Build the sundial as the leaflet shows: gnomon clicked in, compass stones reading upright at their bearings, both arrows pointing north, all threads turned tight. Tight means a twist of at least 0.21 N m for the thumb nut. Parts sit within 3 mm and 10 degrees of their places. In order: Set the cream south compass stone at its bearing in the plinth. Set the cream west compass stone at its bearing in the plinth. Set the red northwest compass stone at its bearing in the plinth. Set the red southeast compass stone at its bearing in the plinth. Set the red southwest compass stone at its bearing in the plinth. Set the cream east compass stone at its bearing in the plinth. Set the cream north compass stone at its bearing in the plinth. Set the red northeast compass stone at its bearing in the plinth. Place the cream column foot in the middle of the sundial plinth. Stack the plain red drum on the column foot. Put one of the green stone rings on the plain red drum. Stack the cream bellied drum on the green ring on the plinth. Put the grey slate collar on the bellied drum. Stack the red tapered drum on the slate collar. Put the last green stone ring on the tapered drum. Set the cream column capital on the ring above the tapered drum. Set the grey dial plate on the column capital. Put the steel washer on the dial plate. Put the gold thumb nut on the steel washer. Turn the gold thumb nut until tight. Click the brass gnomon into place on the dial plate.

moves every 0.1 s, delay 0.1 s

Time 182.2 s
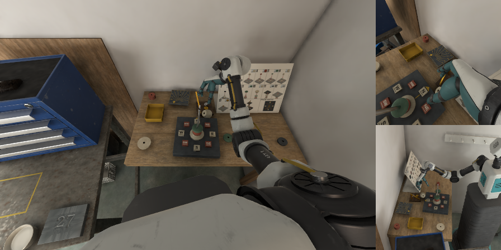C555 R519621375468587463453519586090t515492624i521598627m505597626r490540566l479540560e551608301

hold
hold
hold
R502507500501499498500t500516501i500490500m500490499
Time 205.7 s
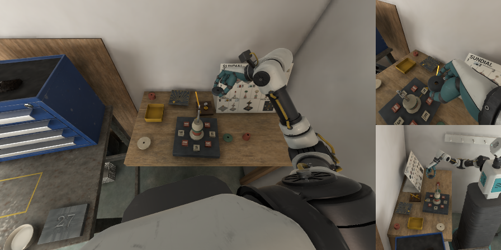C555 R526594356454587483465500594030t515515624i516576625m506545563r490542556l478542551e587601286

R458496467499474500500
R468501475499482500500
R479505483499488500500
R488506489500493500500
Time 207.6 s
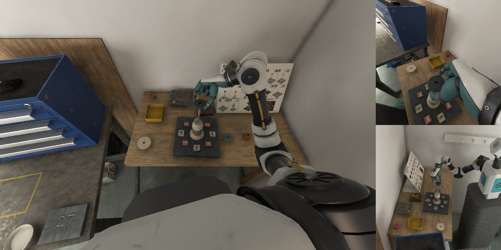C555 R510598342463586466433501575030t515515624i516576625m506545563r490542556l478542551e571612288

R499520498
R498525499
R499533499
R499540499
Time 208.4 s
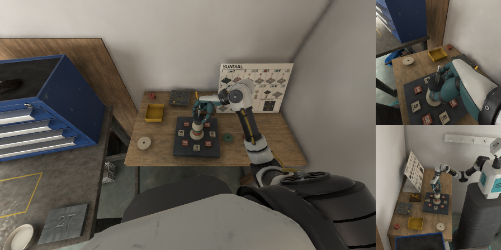C555 R510621342463586466433501574030t515515624i516576625m506545563r490542556l478542551e567620276

R499507500
hold
R499499499
hold
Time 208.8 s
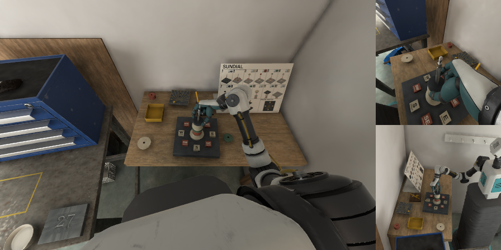C555 R510626342463586466433501575030t515515624i516576625m506545563r490542556l478542551e566622273

hold
Rt501508499i500493499
R499500500t500501500i500499500
R499499500t500498500i500502500
R500497500t500496500i500504500
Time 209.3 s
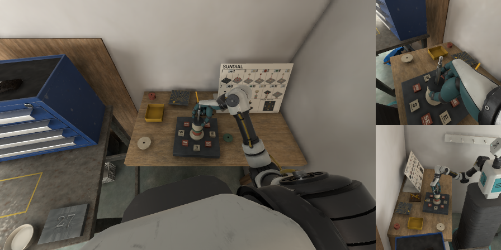C555 R510626342463586466433501575032t516514624i515577625m506545563r490542556l478542551e566622273

R505491504t500492500i500509500m500499503r500499502l500499501
R514486509t500494500i500508500m500500506r500498506l501498505
R530484513500497500500i500505500m500499507r500499505l500499503
R544487513500494500500m500500506l501498505
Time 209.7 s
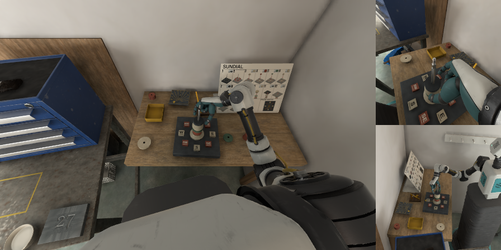C555 R516622345464587465432501574043t515507624i515586625m506544569r490540561l478541554e575616277

R556500508500491500500t499500500m500500505r500500502l500499504
R561513501500489500500r500500502l501499504
R563524495500487500500t500501500m500500502r500500502
R561527493501486500500r500500502
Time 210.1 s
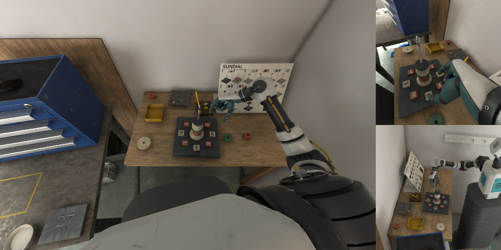C555 R540626346469587460422501563043t515507624i515587625m506544573r490541563l479539559e596600276

R561529492501485500500m500500501r500500502l500500501
R561529493500485500500r500500502
R560530493500486500500r500500502
R559530493500487500500
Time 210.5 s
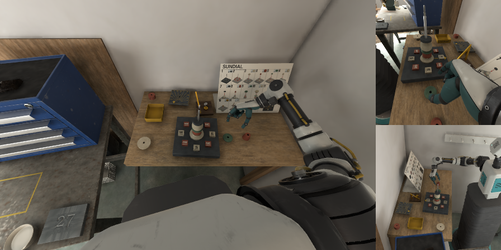C555 R562637344476586456413500549043t515507624i515587625m506544574r490540565l478539560e600595276

R550531493500489500500
R539530494500492499500
R523526496
R511518498500498499500
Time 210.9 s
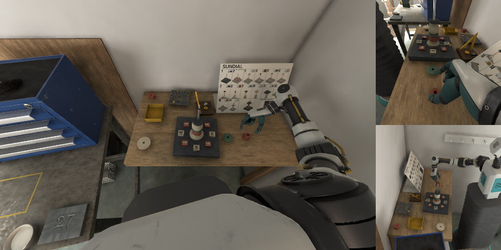C555 R582651341481586453407500537043t515507624i515587625m506544574r490540566l478539560e595597281

R503510498
hold
hold
hold
hold
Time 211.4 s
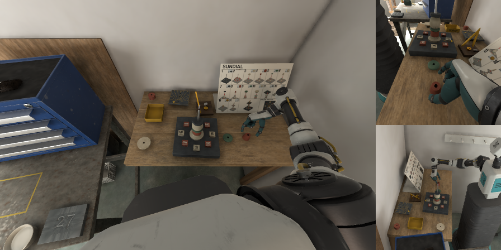C555 R583654341482586453407500536043t515507624i515587625m506544574r490540566l478539560e594598283

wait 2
R499504499t500504500i500495500
R499509499
R498514499t500504500i500495500
R498514500t500504500i500495500
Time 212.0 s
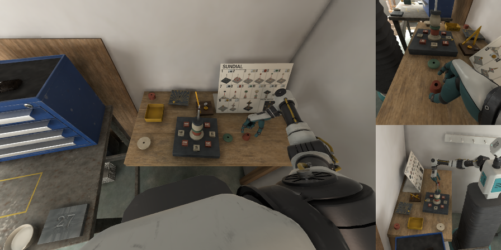C555 R583657341482586453407500536037t515511624i515582625m506544574r490540566l478539560e592599284

R498513500
R499510499t500503500
R499505499i500498500
Rt500506499i500493499m500500498r500500498l501500499
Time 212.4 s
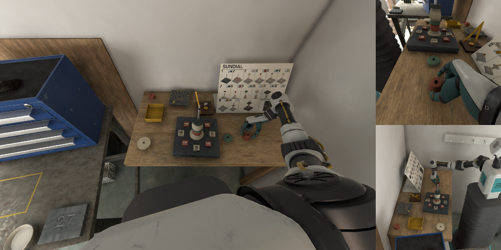C555 R583662341482586453407500536031t515514624i515578625m506544574r490540566l478539560e588600286

Rt500502500i500497500m500500499r500499500l501500500
Ri500502500m500500501r500500501
Rm500500501r500500501
Rt500504500i500496500
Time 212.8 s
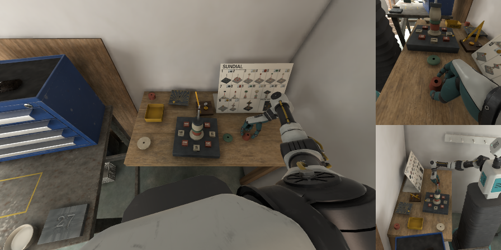C555 R583662341482586453407500536028t515516624i515576625m506544574r490540566l479539560e588600286

Rt500505500i500496500
Rt500505500i500496500
Rt500504500i500496500
Rt500504500
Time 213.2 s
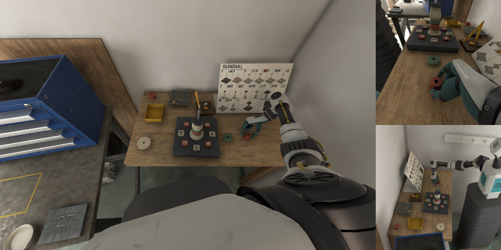C555 R583662341482586453407500536021t515522624i516572625m506544574r490540566l479539560e588600286

Rt500504500i500496500
Rt500499500i500496500
Rt500502499i500498499
Rt500508498i500493498m500500498r500500498l500500498
Rt501514497i501490497m500500497r500500497
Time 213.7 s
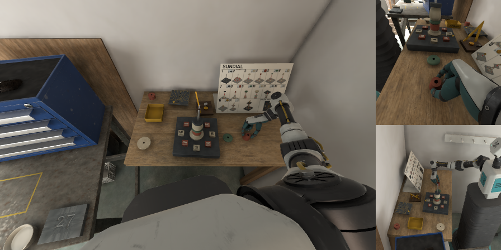C555 R583662341482586453407500536019t515523624i516569625m506544574r490540566l479539560e588600286

R499493498i501489498m500500497r500500497l501500497
R498484499m500500497r500500497
R498471499i502488498m500500497r500500497l501500497
R497457499m500500497r500500497
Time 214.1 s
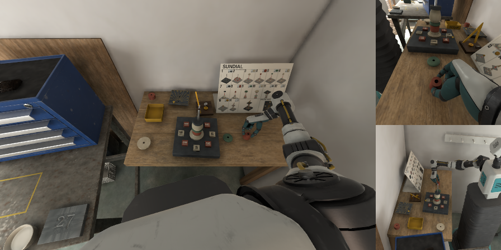C555 R583659341482587453407500536016t515525624i515569625m506544570r490540562l479539556e590600285

R494445499t501512497m500500497r500500497l500500498
R490438499m500500497r500501497l500500498
R484436499
R477437499i501488497m500500497r500501498l500501498
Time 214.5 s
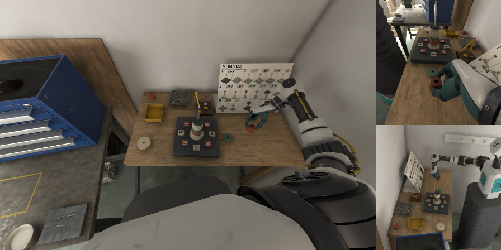C555 R580638341482587453407500536016t515525624i516568625m506544566r490540559l479539553e599592280

R468442499
R459450499
R450457499500502501500m500501498r500501499l500501499
R445464500500505501500
